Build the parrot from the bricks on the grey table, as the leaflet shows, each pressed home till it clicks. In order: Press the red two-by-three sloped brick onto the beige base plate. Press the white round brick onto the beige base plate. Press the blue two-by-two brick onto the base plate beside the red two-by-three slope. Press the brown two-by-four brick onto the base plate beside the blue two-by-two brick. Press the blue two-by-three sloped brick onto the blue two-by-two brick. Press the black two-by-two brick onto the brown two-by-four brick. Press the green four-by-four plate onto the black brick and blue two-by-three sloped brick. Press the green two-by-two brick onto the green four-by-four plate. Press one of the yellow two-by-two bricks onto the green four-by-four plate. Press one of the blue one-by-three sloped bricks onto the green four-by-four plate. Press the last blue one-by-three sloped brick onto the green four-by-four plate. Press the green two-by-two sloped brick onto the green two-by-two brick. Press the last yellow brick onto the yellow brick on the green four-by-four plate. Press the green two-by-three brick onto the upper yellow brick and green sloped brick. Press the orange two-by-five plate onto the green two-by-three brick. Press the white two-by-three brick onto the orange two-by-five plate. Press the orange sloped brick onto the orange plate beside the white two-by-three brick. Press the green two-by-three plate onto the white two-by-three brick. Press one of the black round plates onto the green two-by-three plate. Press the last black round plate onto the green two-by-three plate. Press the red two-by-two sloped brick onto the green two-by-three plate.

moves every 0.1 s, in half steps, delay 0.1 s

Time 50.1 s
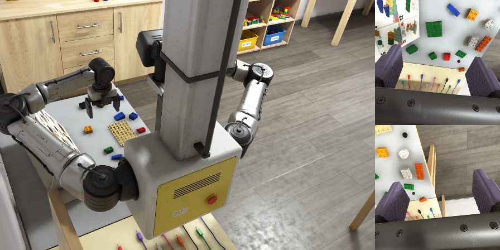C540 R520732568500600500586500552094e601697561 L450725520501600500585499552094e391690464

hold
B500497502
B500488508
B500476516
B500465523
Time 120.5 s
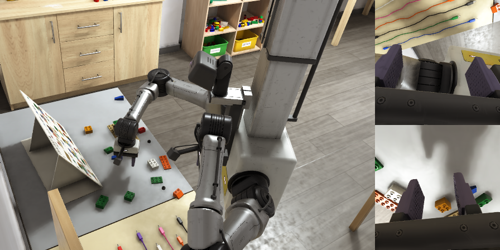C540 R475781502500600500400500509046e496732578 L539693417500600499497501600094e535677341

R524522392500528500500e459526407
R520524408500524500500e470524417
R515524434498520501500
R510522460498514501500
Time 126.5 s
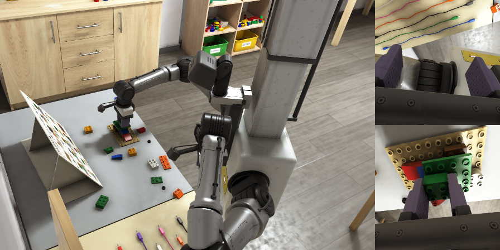C540 R463781570499600499447500585031e532726614 L539693417500600499497501600094e535677341

R498496501
R498500501
R500504500
R502506499
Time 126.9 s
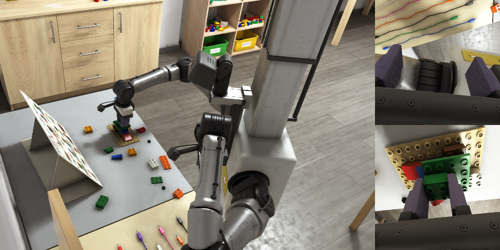C540 R462781570499600499447500585031e532726614 L539693417500600500497500600094e535677341

R502506499
R500508500
R500514500
R500518500
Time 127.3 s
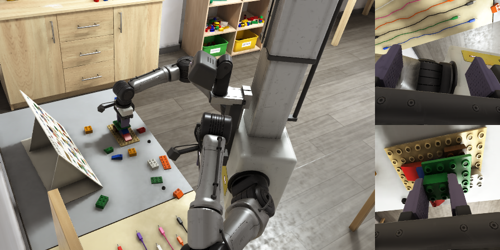C540 R462781570499600499447500585031e532727613 L539693417500600500497500600094e535677341

R500518500
R500516500
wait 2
R502508499500500500511
R502502499
hold
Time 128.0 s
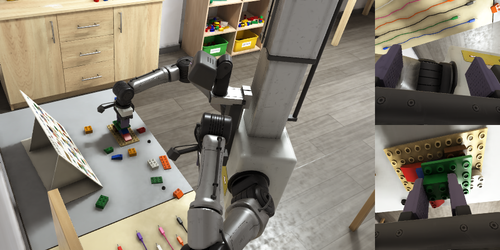C540 R462782570499600499447500585031e532727613 L539693417500600500497500600094e535677341

hold
hold
hold
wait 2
R500480500
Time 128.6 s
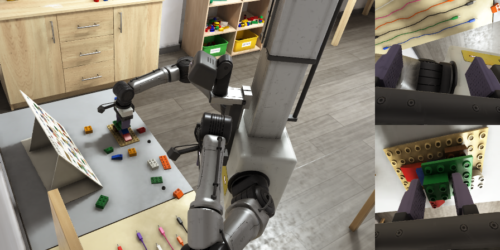C540 R462782570499600499447500585042e532727613 L539693417500600500497500600094e535677341

R496460501501494497504
R475448501502470499500
R447452502502440499500e459482477
R416476501500418500500e440490463
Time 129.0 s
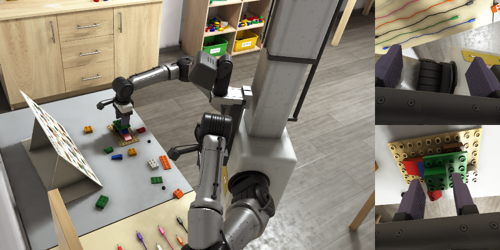C540 R459774570500600500435500576046e528724611 L539693417500600500497500600094e535677341

R393504501500406500500e426502448
R385530502500400500500e418516433
R389542501500400500500e420516426
R402554502501406502500
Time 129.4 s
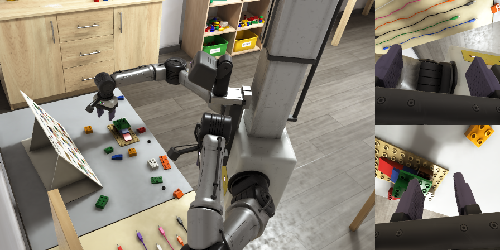C540 R437775571501600499401501517046e511726598 L539692417500600499497501600094e535677341

R419556502501418502500
R445552502501438502500
R470542501501456502500
R488524503501476502500
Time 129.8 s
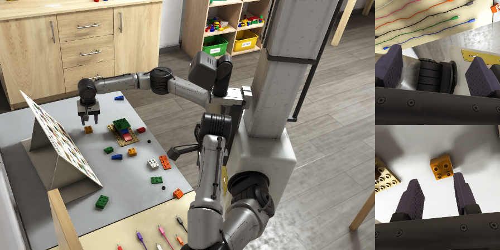C540 R422786571501600499407500464046e501731586 L539692417500600499497501600094e535677342

hold
R498502501
hold
hold
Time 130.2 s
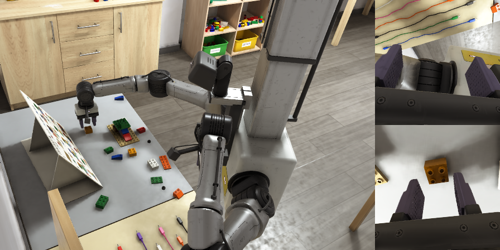C540 R421788571500600500409500458046e501731586 L539693417500600500497500600094e535678342

hold
hold
R500512500
R502524499
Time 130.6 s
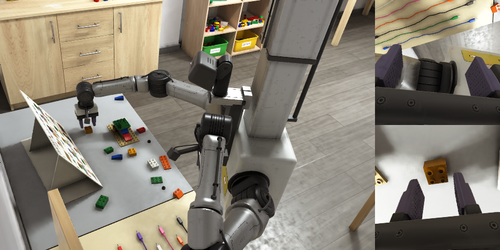C540 R421789571500600500409500458046e501732585 L539693417500600500497500600094e535678342

R502528499
R500526500500500500460
R500518500500500500460
R500510500500500500460
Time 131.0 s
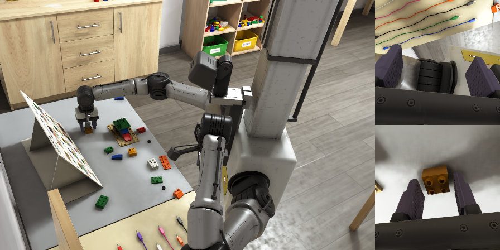C540 R421794571500600500409500458046e501734584 L539693417500600499497501600094e535678342

R500504500
R500502500500500500461
hold
hold
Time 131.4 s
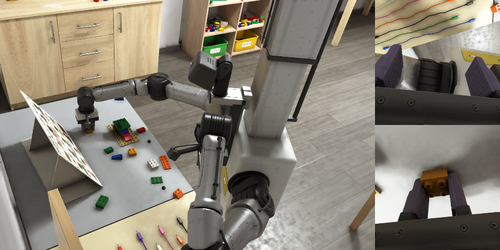C540 R421795571500600500409500458031e501735584 L539693417500600499497501600094e535678342

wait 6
R500486500
R503470501
R517452506500498500500e518470529
R537444511500496500500
R560440515500494500500
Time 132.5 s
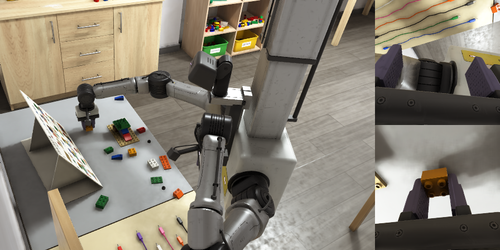C540 R424787571500600500410500457031e504729590 L539692417500600499497501600094e535677341

R578444517500492500500
R587446520499490498500
R589450519499490498500
R583458519499492498500
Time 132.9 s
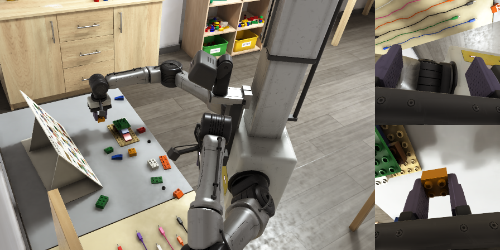C540 R440775575500600500412500452031e519725605 L539693417500600500497500600094e535677341

R576468518499494498500
R562484515499494498500
R547498510
R526512505500498500500
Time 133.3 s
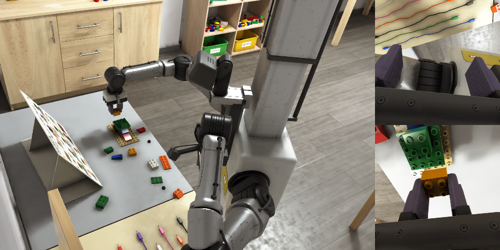C540 R455770579500600500415500448031e530723613 L539693417500600500497500600094e535677341

R507518502
R500518500e500500500
R498514501e497496499
R498510501
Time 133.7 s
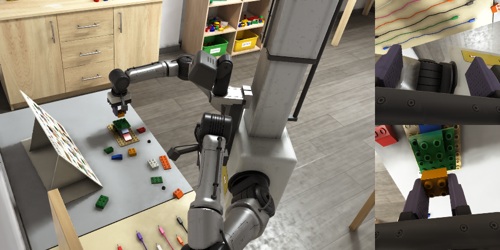C540 R457773579500600500415500447031e531723613 L539693417500600499497501600094e535677341

R500508500
hold
hold
R500500500
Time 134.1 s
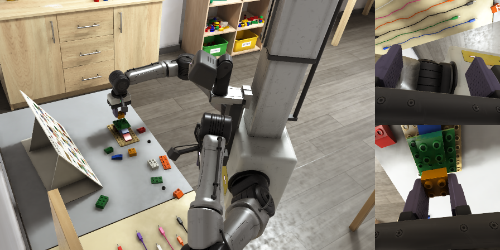C540 R457774579500600500415500447031e531723613 L539693417500600499497501600094e535677341

hold
R500502500
R500512500
R499524498
R501524497
R501518497
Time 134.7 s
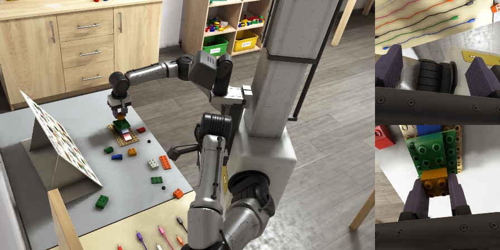C540 R457778579500600500415500447031e531724613 L539693417500600500497500600094e535677341

R502514499
R500512500
R500508500
R499506498
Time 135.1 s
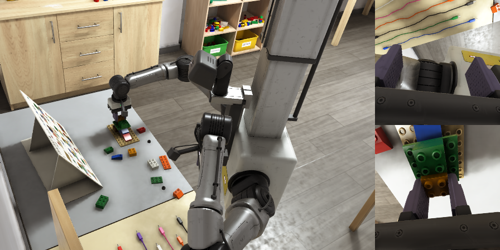C540 R457781579500600500415500447031e531725613 L539693417500600499497500600094e535677341

R501510497
R502516499
R502520499
R502524499
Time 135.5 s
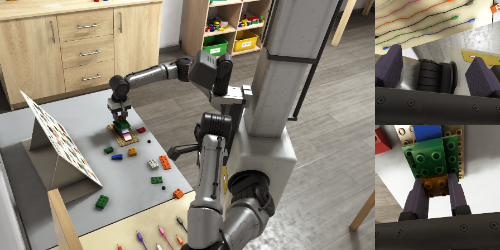C540 R457781579500600499415500447031e531725613 L539693417500600500497500600094e535677341

hold
hold
hold
R502508499500500500511
R502502499
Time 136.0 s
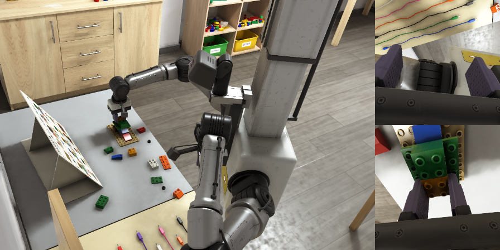C540 R457782579500600500415500447031e531726613 L539693417500600500497500600094e535677341

hold
hold
hold
hold
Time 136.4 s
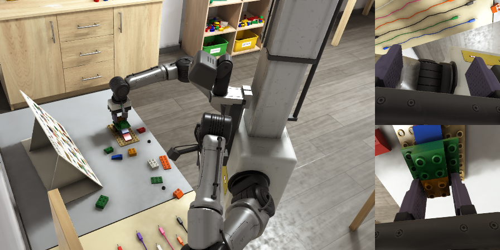C540 R457782578500600500415500447042e531726613 L539693417500600499497501600094e535677341

hold
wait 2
R500480500
R499460503500504500479
R498460516500532500500
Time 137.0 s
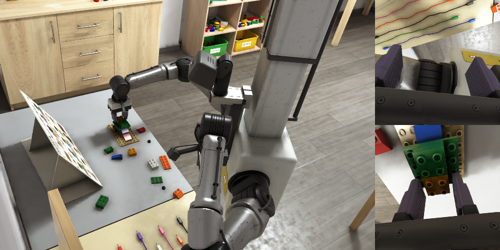C540 R457778579500600500415500448042e531725613 L539693417500600499497501600094e535677341

R497472531500566500500
R497484548500590500500
R495494558500602500500e516492509
R495500564500608500500e514494508
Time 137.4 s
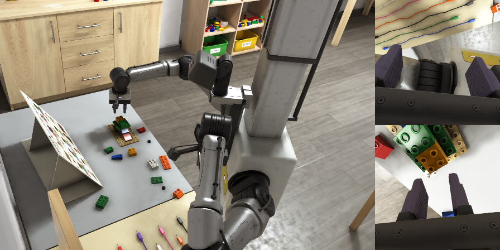C540 R456774588500600500400500505025e534723615 L539693417500600499497501600094e535677341

R494502562500610500500e511496506
R496506562499610498500e506500504
R496506562500610500500e510500505
R494508562502608499500
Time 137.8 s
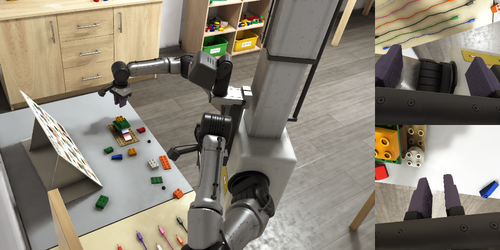C540 R455775601500600499435500576021e536723616 L539693417500600500497500600094e535677341

R494512562502608499500
R494512562500608500500
R496512562500610500500
R496514562500610500500
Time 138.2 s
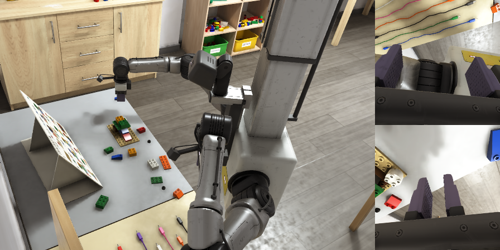C540 R454777614500600500509500600021e536724616 L539693417500600499497501600094e535677341

R496518560500608500500e492500497
R496520560502608499500
R495520558502608499500
R496524551500600500500
